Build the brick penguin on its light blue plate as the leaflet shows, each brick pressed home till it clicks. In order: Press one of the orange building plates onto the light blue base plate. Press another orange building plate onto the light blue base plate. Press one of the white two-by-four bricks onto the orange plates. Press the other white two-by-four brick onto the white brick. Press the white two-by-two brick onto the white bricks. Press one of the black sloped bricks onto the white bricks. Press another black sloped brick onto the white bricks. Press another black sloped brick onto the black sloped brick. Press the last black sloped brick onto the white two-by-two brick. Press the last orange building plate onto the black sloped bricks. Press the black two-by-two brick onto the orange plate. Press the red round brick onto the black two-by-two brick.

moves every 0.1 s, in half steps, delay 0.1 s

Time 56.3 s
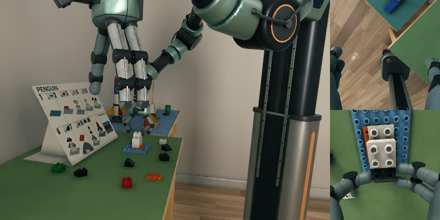C509 R474573545500600500401500513029t500475629i512521630m488521630e525462576 L478508349500600500447500585126t500575645i512426647m488426647e544476386

R500450490500498500500t500495501i500506500m500507500
R482452453500488500500t500497500m500505500
R465470414498480500500
R454488391500474500500
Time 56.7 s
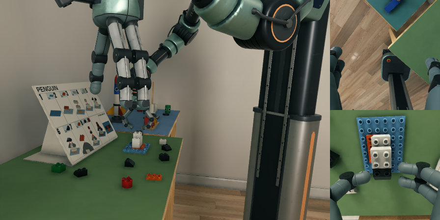C509 R471566539500600500400500507039t500471629i512527630m488527630e520456578 L478508349500600500447500585126t500575645i512426647m488426647e544476386

R453500386500470500500
R451504384500466500500
R451506386500464500500
R452506388500462500500
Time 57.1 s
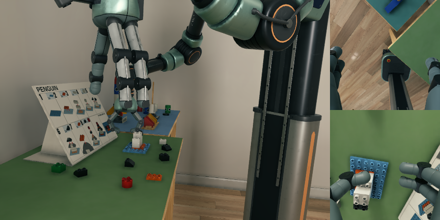C509 R461566515500600500401500485040t500471629i512527630m488528630e523479560 L478508349500600500447500585126t500575645i512426647m488426647e544476386

R453506386500462502500
R454506391501462502500
R454506391501464502500
R454506391500466500500
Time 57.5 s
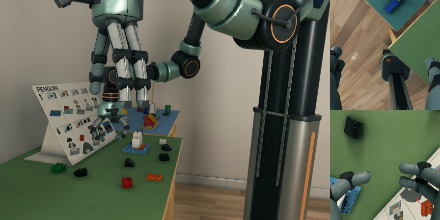C509 R450568491500600500409500458040t500471629i512527630m488528630e519494533 L478508349500600500447500585126t500575645i512426647m488426647e544476386

R452506388500466500500
R454510391500468502500
R455514395500472502500
R467518420500482502500
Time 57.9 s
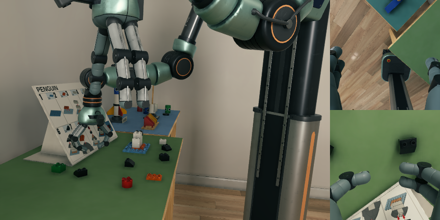C509 R440570467500600500422500437040t500471629i512527630m488528630e510496508 L478508349500600500447500585126t500575645i512426647m488426647e544476386

R480520452500490502500
R494514482
hold
R503498503500500500500
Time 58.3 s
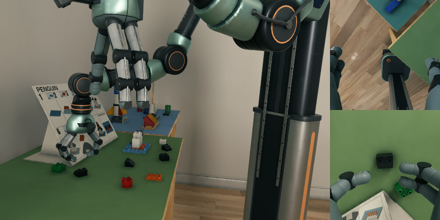C509 R436574458500600500427500432040t500471629i512527630m488528630e503492496 L478508349500600500447500585126t500575645i512426647m488426647e544476386

hold
hold
hold
hold
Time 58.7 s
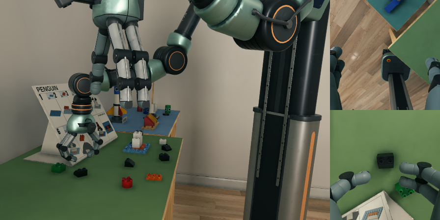C509 R436574458500600500427500432040t500471629i512527630m488528630e503492495 L479508349500600500447500585126t500575645i512426647m488426647e544476386

R500498502
hold
hold
hold
R502512500
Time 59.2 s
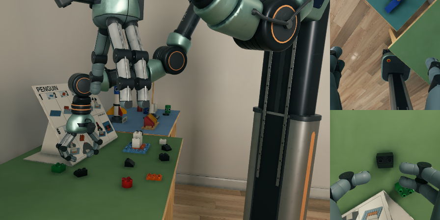C509 R436574458500600500427500432040t500471629i512527630m488528630e502492495 L479508349500600500447500585126t500575645i512426647m488426647e544476386

R502528500500498500500
R500544500
R500550500500498500500
R502540500
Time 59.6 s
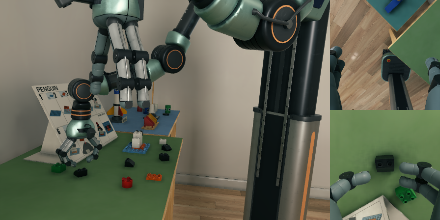C509 R435579458500600500427500432040t500471629i512527630m488528630e500490494 L479508349500600500447500585126t500575645i512426647m488426647e544476386

R504526501
R504512501
hold
hold
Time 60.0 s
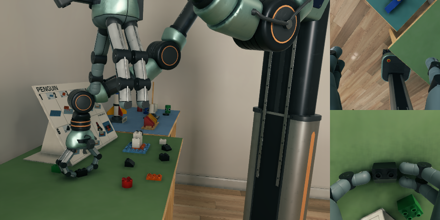C509 R435586458500600501427501431040t500471629i512527630m488528630e496488491 L478508349500600500447500585126t500575645i512426647m488426647e544476386

hold
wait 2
R504496501
hold
hold
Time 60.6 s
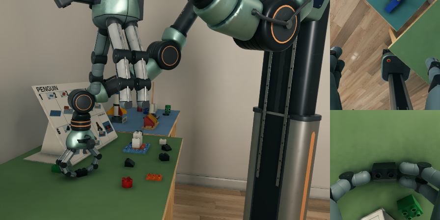C509 R436586458500600500427500431040t500471629i512527630m488528630e497488491 L478508349500600500447500585126t500575645i512426647m488426647e544476386

hold
Rt500507500i500495500m500495500
hold
hold
Ri500495500m500495500
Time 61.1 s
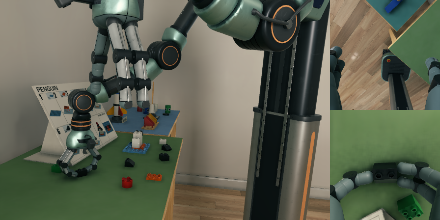C509 R436586458500600500427500431031t500476629i512524630m488524630e497488491 L478508349500600500447500585126t500575645i512426647m488426647e544476386

Rt500496500i500500501m500498500
Rt500501499i500497499m500497499
Rt500508496i500493497m500494497
Rt500513494i500489495m500490495
R502484500500498500500
R504462501t500512495i500488496m500488496
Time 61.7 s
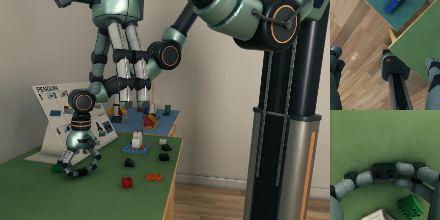C509 R436586458500600500427500431027t500477628i512521630m488521630e497488491 L479508349500600500447500585126t500575645i512426647m488426647e544476386

R509442514500486502500
R522434536500466500500t500513494
R532440557500448500500i500489495
R537456568500440500500
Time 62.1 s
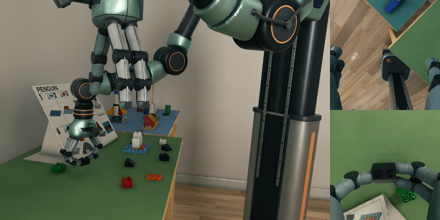C509 R437576461500600500436500423026t500477629i512520630m488520630e505493498 L478508349500600500447500585126t500575645i512426647m488426647e544476386

R542468576500432500500
R540478573500430498500
R540482575500428498500
R537486570500430500500
